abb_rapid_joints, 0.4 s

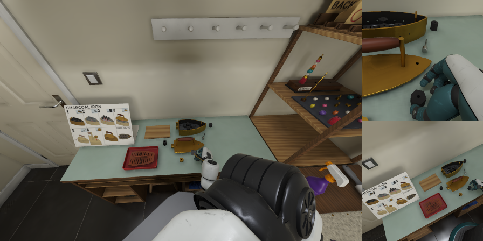R joints -39 20 109 -35 -47 120, 270 -389 46, 49 9 -87, 27 -96 5, 21, tips 15 21 124, 15 72 125, 7 44 74, -10 40 66, -21 39 60. Torso joints 458. Base. Camera 49 -58 762, 53 -46 -72, -66 -75 0
MoveAbsJ [-38.5,20.4,109.3,-34.9,-46.7,119.9], vmax, fine, tool0;
g_MoveTo 21.2;
Set_thumb [14.5,21.5,124.1];
Set_index [14.8,71.7,125.3];
Set_middle [6.5,43.6,74.0];
Set_ring [-9.6,39.7,65.9];
Set_little [-20.8,38.8,59.9];
Set_torso [457.7];
Set_base [0.0,0.0,0.0];

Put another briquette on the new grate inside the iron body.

MoveAbsJ [-37.4,19.2,105.8,-36.9,-44.3,121.4], vmax, fine, tool0;
g_MoveTo 21.7;
Set_thumb [14.7,20.9,124.1];
Set_index [14.4,72.1,125.2];
Set_middle [6.5,42.9,73.7];
Set_ring [-9.7,40.1,65.2];
Set_little [-20.6,38.7,59.9];
